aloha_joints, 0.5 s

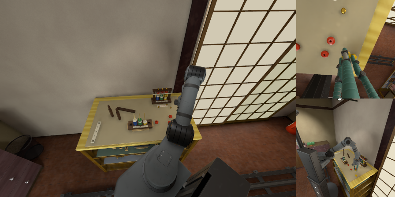R joints 77 -15 48 106 -8 29 -88, 268 -485 81, 0 -1 -100, 32 -95 1, 32. Torso joints 829. Base. Camera 1 115 866, 54 -46 -70, -65 -76 0
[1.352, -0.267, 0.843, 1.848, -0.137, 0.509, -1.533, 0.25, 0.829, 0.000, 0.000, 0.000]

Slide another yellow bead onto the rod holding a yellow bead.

[1.205, -0.340, 0.559, 2.123, -0.145, 0.532, -1.281, 0.00, 0.829, 0.000, 0.000, 0.000]
